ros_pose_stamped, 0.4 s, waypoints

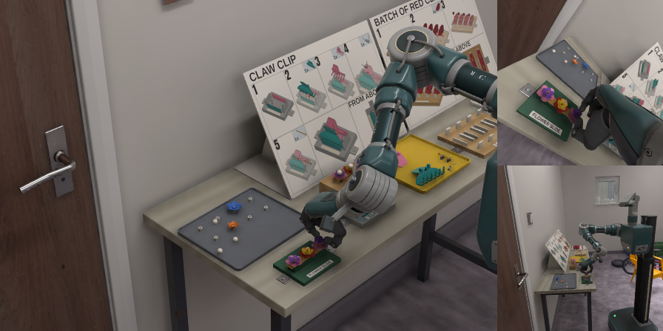R 448 9 36, 6 -15 -99, 98 -17 9, 5, tips 18 32 106, 18 60 108, 7 44 68, -10 41 61, -21 40 55. Camera -207 1178 1056, 49 -69 -53, -82 -57 -2
pose: {position: {x: 0.4479, y: 0.0093, z: 0.0364}, orientation: {x: 0.765, y: 0.638, z: -0.024, w: 0.078}}
gripper: {position: 0.0047}
thumb: {thumb_x: 0.0176, thumb_y: 0.0324, thumb_z: 0.1063}
index: {index_x: 0.0183, index_y: 0.0600, index_z: 0.1083}
middle: {middle_x: 0.0067, middle_y: 0.0441, middle_z: 0.0680}
ring: {ring_x: -0.0103, ring_y: 0.0409, ring_z: 0.0608}
little: {little_x: -0.0213, little_y: 0.0402, little_z: 0.0552}

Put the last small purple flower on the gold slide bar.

pose: {position: {x: 0.4481, y: 0.0096, z: 0.0338}, orientation: {x: 0.773, y: 0.629, z: -0.025, w: 0.077}}
gripper: {position: 0.0016}
thumb: {thumb_x: 0.0176, thumb_y: 0.0340, thumb_z: 0.1052}
index: {index_x: 0.0186, index_y: 0.0567, index_z: 0.1067}
middle: {middle_x: 0.0067, middle_y: 0.0441, middle_z: 0.0688}
ring: {ring_x: -0.0105, ring_y: 0.0412, ring_z: 0.0607}
little: {little_x: -0.0209, little_y: 0.0402, little_z: 0.0552}
